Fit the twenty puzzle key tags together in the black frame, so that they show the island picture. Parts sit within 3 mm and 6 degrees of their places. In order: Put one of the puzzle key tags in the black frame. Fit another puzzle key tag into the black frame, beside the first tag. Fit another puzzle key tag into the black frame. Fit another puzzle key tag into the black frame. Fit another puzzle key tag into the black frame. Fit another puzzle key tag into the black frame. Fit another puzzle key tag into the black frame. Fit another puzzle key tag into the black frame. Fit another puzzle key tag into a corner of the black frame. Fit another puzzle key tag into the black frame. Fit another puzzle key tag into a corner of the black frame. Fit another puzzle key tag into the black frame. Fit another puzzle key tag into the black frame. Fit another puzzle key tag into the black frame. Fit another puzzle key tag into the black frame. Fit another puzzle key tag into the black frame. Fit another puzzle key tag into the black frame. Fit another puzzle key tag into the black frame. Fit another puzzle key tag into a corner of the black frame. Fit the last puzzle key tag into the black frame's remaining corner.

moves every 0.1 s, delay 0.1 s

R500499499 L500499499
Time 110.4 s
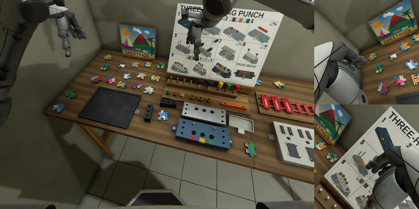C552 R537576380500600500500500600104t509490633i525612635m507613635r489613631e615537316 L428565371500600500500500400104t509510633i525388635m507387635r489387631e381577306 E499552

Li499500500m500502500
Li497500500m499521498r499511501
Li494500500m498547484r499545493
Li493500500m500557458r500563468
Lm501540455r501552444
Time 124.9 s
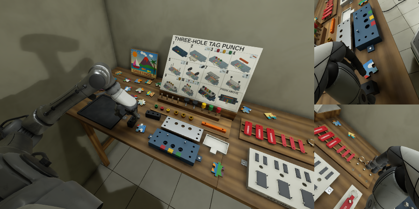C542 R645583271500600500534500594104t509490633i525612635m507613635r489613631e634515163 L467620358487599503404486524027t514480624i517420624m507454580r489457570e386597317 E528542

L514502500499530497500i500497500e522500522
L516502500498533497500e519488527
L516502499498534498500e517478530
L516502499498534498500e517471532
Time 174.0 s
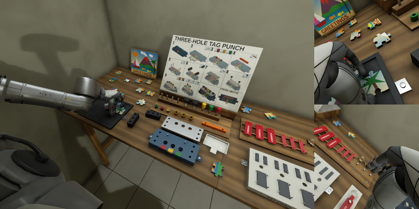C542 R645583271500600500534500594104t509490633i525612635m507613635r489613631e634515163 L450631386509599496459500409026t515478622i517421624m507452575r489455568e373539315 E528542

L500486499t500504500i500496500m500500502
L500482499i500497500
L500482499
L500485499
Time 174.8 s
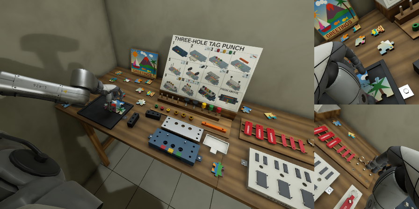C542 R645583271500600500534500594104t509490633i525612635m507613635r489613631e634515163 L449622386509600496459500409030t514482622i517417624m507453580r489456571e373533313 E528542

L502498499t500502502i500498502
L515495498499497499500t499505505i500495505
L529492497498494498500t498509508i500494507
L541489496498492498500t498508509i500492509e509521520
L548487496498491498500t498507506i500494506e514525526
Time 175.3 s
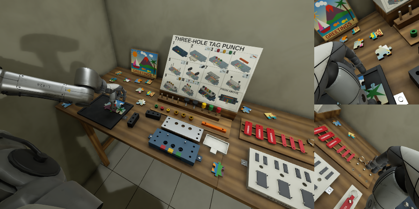C542 R645583271500600500534500594104t509490633i525612635m507613635r489613631e634515163 L454621386510599496462500408036t513485626i516413628m507453580r489456571e374536316 E528542

L552485496498491497500t499506503i500495503
L551485496498491497500t500502501
L550486496498491497500i500498500
L551486495498491496500
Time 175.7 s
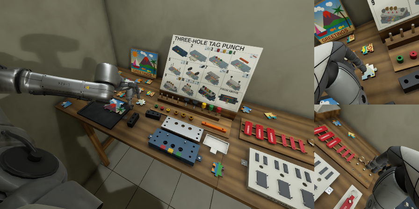C542 R645583271500600500534500594104t509490633i525612635m507613635r489613631e633515163 L476615384515599494476497403050t511495634i516404635m507453580r489456571e381547327 E528542

L551486495498491496500
L551486496499490497500
L551486496499490497500e547519532
L551486495499491496500
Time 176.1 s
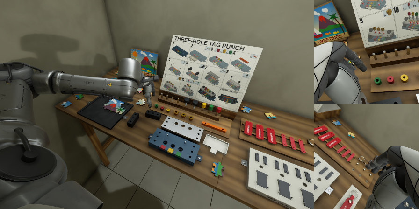C542 R645583271500600500534500594104t509490633i525612635m507613635r489613631e633515162 L498609382521597493489496401050t511494634i516403635m507453580r489456571e396559341 E528542

L549486495499491496500
L545488496499492496500
L537490496499493497500
L526492497499495498500
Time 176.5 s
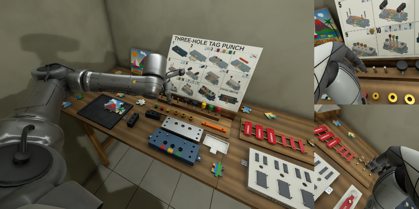C542 R645583271500600500534500594104t509490633i525612635m507613635r489613631e633515162 L519604380527596495502494400050t511494634i516403635m507453580r489456571e416565351 E528542

L513495498
hold
hold
hold
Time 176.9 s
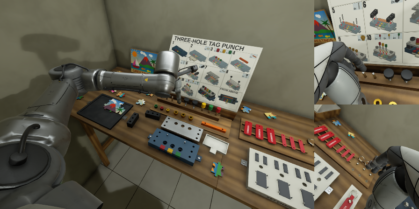C542 R645583271500600500534500594104t509490633i525612635m507613635r489613631e633515162 L526602380529596495507493400050t511494634i516403635m507453580r489456571e424566354 E528542

hold
hold
L499500500
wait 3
B500495500
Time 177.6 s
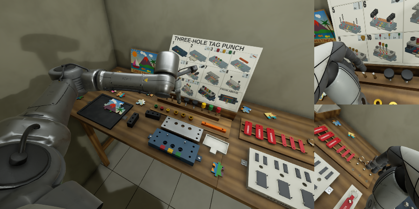C542 R645583271500600500534500594104t509490633i525612635m507613635r489613631e633515162 L526602380529596495506493400050t511494634i516403635m507453580r489456571e424566354 E528542

B500483499
L500499499 B501468498
B502457498
B502454498
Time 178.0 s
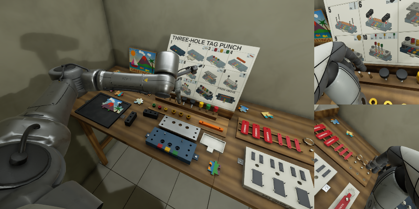C542 R645582271501600500534500594104t509490633i525612635m507613635r489613631e635515161 L527602380530595495506492400050t511494634i516403635m507453580r489456571e427566353 E528542

B501462498
B500478499
hold
hold
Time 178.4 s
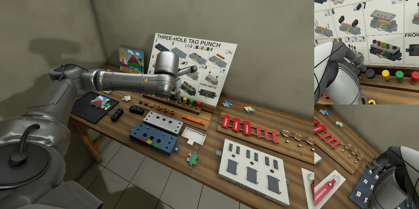C542 R644584271499600500534500594104t509490633i525612635m507613635r489613631e631515163 L526602380528596495506493400050t511494634i516403635m507453580r489456571e422566354 E528542

hold
hold
hold
hold
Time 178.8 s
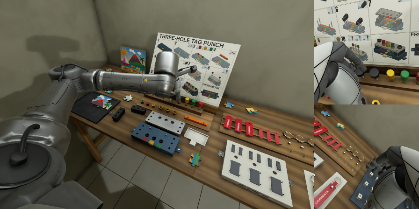C542 R645583271500600500534500594104t509490633i525612635m507613635r489613631e634515162 L527602380529595495506493400050t511494634i516403635m507453580r489456571e425566353 E528542

hold
hold
hold
hold
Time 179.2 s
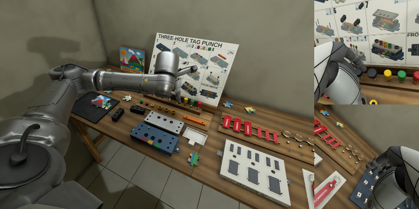C542 R645583271500600500534500594104t509490633i525612635m507613635r489613631e633515162 L526602380529596495506493400050t511494634i516403635m507453580r489456571e424566354 E528542

L515500492500498499500
L530501485500496498500
L543502479500494498500
L548501477500494498500e555511507
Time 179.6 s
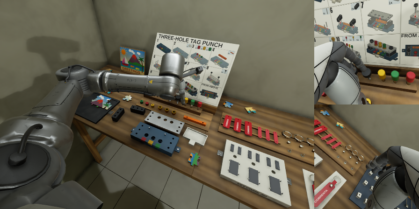C542 R645583271500600500534500594104t509490633i525612635m507613635r489613631e633515162 L533602377531595496509492401050t511494634i516403635m507453580r489456571e431568355 E528542

L550501476499494497500e559509504
L550501477500493497500e560509500
L551502478500492497500e560507497
L551502480500492496500
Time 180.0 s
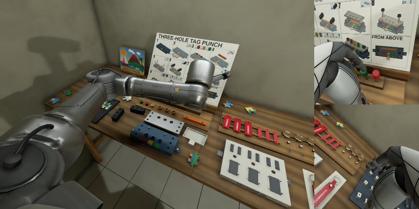C542 R645583271500600500534500594104t509490633i525612635m507613635r489613631e633515162 L550603369534594497517491402050t511494634i516403635m507453580r489456571e454573357 E528542

L552502484500492496500
L553501489500491496500
L553501497500490495500e555499484
L552501506501489494500e552495482
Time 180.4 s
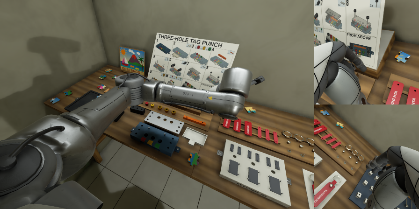C542 R645583271500600500534500594104t509490633i525612635m507613635r489613631e633515162 L576604361538592502530490405050t511494634i516403635m507453580r489456571e479575352 E528542

L547501519502487494500e546494481
L541504528502487494500e542495480
L532518528501489494500e532501482
L522531523501492495500
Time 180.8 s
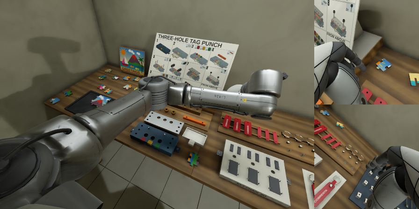C542 R644583271500600500534500594104t509490633i525612635m507613635r489613631e632515162 L597606368544589510545488412050t511494634i516403635m507453580r489456571e499573345 E528542

L510533513
L502528505
L498516502501499499500
hold
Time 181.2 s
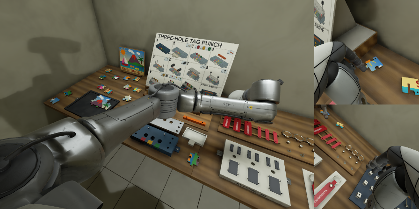C542 R644583271500600500534500594104t509490633i525612635m507613635r489613631e632515162 L604618374546588514551487415050t511494634i516403635m507453580r489456571e505577339 E528542

L498499500
hold
hold
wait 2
L498498500
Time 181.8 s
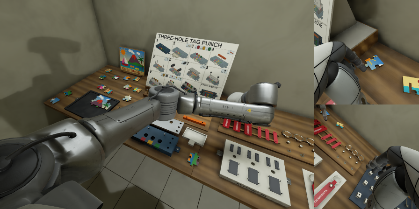C542 R644583271500600500534500594104t509490633i525612635m507613635r489613631e632515162 L604620374546587514552487415050t511494634i516403635m507453580r489456571e505578339 E528542

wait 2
L498499499
hold
L501502504
L508507513
L512511520
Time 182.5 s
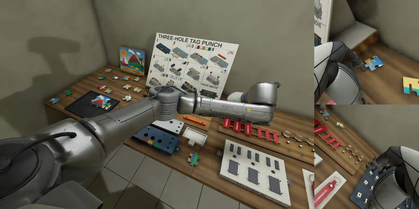C542 R644583271500600500534500594104t509490633i525612635m507613635r489613631e632515162 L604620375546587514552487415050t511494634i516403635m507453580r489456571e505578339 E528542

L513513522
L510513518501501499500
L506512510
L501510504
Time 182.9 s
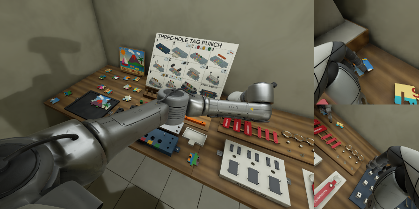C542 R644583271500600500534500594104t509490633i525612635m507613635r489613631e632515162 L609626384546588514551487415050t511494634i516403635m507453580r489456571e512578334 E528542

L499507500
L502503498
L508502494
L514501492e520493484
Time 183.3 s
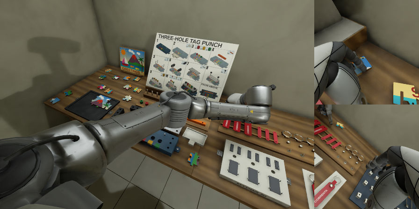C542 R644583271500600500534500594104t509490633i525612635m507613635r489613631e633515162 L611629384547587515551487415050t511494634i517403635m507453580r489456571e514579332 E528542

L516501490499500500500e522491482
L512500492i499504501e518491486
L505498495e509492494
L500493498i499506501e503492500
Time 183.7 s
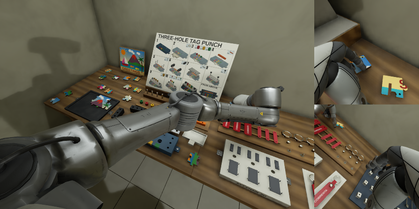C542 R644583271500600500534500594104t509490633i525612635m507613635r489613631e632515163 L616629381546587515551487415052t511494634i517400635m507453580r489456571e520576327 E528542

L498486499
L497481499t500498499i500501500
L498480499t501494496i500503497
L498483500t502492492i500506493
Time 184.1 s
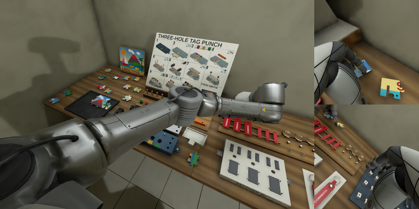C542 R644583271500600500534500594104t509490633i525612635m507613635r489613631e632515162 L617624381547587514551487415048t511493634i516406636m507453580r489456571e519572328 E528542

Lt502491490i500508491
L498497499t501497495i500503495
Lt501497496i501504495
Lt500499502i501502500
Lt500495501i501506500m500500498r500500498
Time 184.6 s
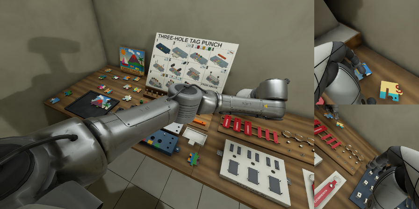C542 R644583271500600500534500594104t509490633i525612635m507613635r489613631e632515162 L617620381547587514551487415034t514483624i516415627m507453580r489456571e519571329 E528542

Lt500500499i500501498m500500501r500500501
L498499499t500501500i500500499m500500501r500500501
Lt500497500i500503498m500500499r500500499
Lt500500499i500499500m500501500r500501500
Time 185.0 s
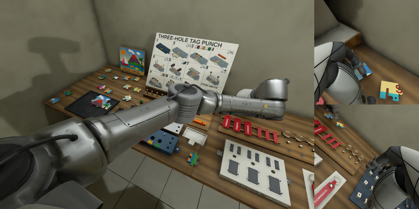C542 R644583271500600500534500594104t509490633i525612635m507613635r489613631e632515162 L617620381547587514551487415031t514482624i517418625m507453580r489456571e519571330 E528542

Lt500497499i500502499m500501500
Lt500502498i500497499m500500501r500500501
L497498499500502501500
L492498500499510506500
L485498502498519513500
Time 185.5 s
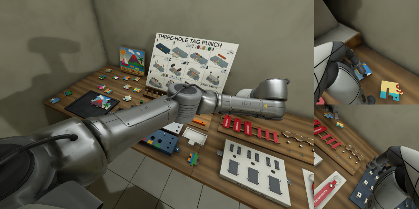C542 R644583271500600500534500594104t509490633i525612635m507613635r489613631e632515162 L616620381546588513549487414030t514481622i517417623m507453580r489457571e519571330 E528542

L480498503498526518500e486487516
L479497502499530520500
L478497501501532521500
L479498500503531520500
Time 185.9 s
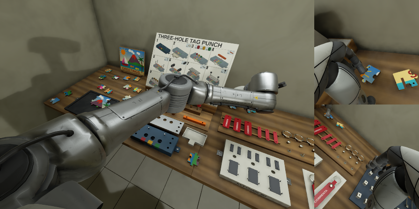C542 R644583271500600500534500594104t509490633i525612635m507613635r489613631e632515162 L609620381527596500521494402031t514482622i517417623m507453580r489456571e512566337 E528542

L483498500504525517500
L487499499503518512500
L492499499502510506500
hold
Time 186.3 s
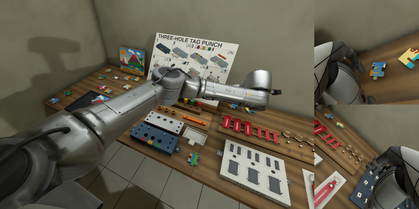C542 R644583271500600500534500594104t509490633i525612635m507613635r489613631e632515162 L601620382502600499485500401031t514482622i517417623m507453580r489456571e507563342 E528542

L498499500
hold
hold
hold
L504504505500509500500
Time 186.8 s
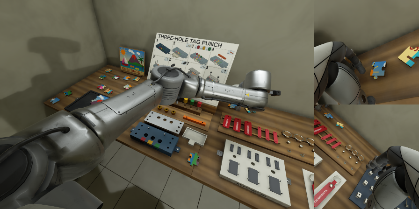C542 R644583271500600500534500594104t509490633i525612635m507613635r489613631e632515162 L601620382500600500482500402031t514482622i517417623m507453580r489456571e506563342 E528542

L509509512500518500500e504501498
L512512516500523500500
L513511517500525499500
L514513516500526499500
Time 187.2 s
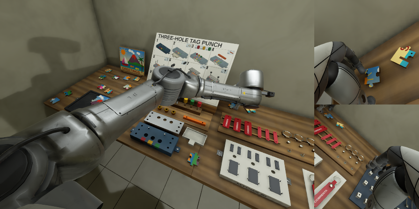C542 R644583271500600500534500594104t509490633i525612635m507613635r489613631e632515162 L605624386499600500458499409031t514482622i517417623m507453580r489456571e507563342 E528542

L513513515500524499500
L509513511501518499500
L505513506501511498500
L501510502
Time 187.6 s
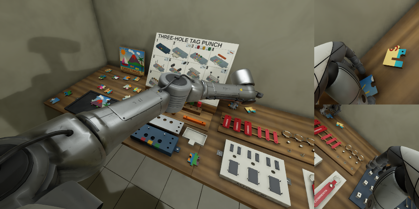C542 R644583271500600500534500594104t509490633i525612635m507613635r489613631e632515162 L610630392499600499434499425031t514482622i517417623m507453580r489456571e512566337 E528542

L498506501t501498500i500502500
L498502499t501495500i500506500
L498500499500500500500
Li500505500
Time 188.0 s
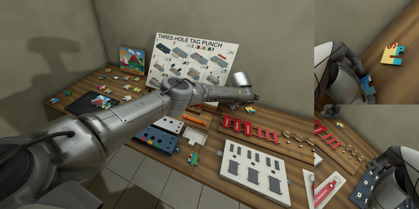C542 R644583271500600500534500594104t509490633i525612635m507613635r489613631e632515162 L611633393500600500431500428028t515480622i517419623m507453580r489456571e513569336 E528542

Li500505500
Li500505500
Lt500496500i500502500
Lt500497499i500502499
Lt500495499i500504498m500500498r500500498
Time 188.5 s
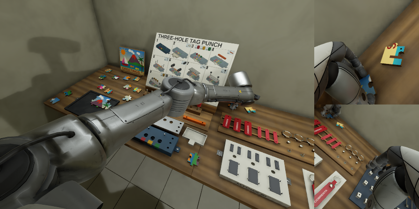C542 R644583271500600500534500594104t509490633i525612635m507613635r489613631e632515162 L611633393500600500431500428022t515477622i517425624m507453580r489456571e514569335 E528542

L498496498t500496499i501504498m500500496r500500497
L498493498t500495499i501505499r500500497
L498488499t500494499i501506499m500500497r500500497
L497484499m500500497r500500497
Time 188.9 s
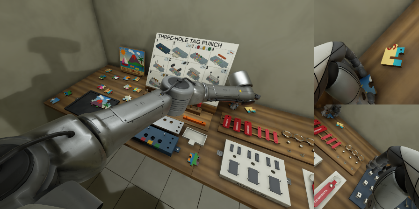C542 R644583271500600500534500594104t509490633i525612635m507613635r489613631e632515162 L611632393500600500431500428020t515476622i518426623m507453577r489456568e513568336 E528542

L497483498t501492499i501508498m500500497r500500497
L498486498t500491498i501509497m500500497r500499497
L498492498t501490498i502510497m500500497
L498496499t501489497i502511496m500500497r500499498
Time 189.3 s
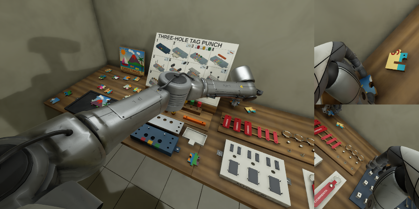C542 R644583271500600500534500594104t509490633i525612635m507613635r489613631e632515162 L611626393500600500431500428020t515476622i518426624m507453573r489456565e512565338 E528542

hold
Lt501489498i501511496m500499498r500499498
L498496498
L497482498
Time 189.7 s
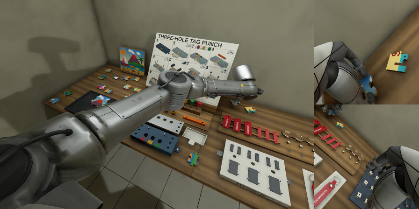C542 R644583271500600500534500594104t509490633i525612635m507613635r489613631e632515162 L611626393500600500431500428020t515476622i518426624m507452570r489455562e512565338 E528542

L495467495t501489497m500499499r500499499e492480509
L486462484e476475521
L477466471500499500500
L469480461499498500500
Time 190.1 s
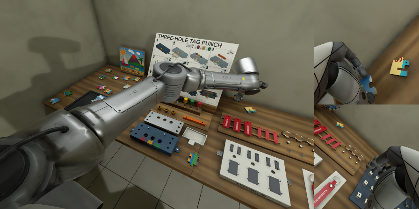C542 R644583271500600500534500594104t509490633i525612635m507613635r489613631e632515162 L610617391500600500431500428021t515476623i518426624m507451569r489454561e505558343 E528542

L466492455499498500500
L464499453499498500500e465499516
L463500454
L461500457498498500500
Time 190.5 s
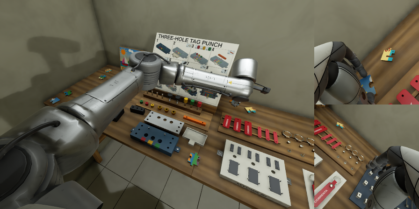C542 R644583271500600500534500594104t509490633i525612635m507613635r489613631e632515162 L596610373501600501433501425021t515476623i518426624m507451568r489453561e488555353 E528542

L457500461
L452500468498498501500e465501508
Re502502502 L447500476498498501500e461498507
L444500486499497501500e454497507
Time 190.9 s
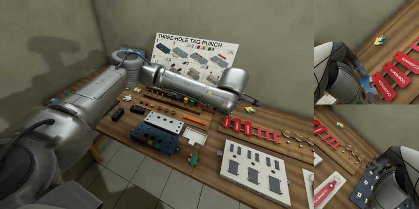C542 R644583271500600500534500594104t509490633i525612635m507613635r489613631e633515162 L579610357502600500435501424021t515476623i518426624m507451568r489453561e473556357 E528542

L442502495499497501500e449499505
L443499504499498500500
L443501510498498500500
L444500517499498501500
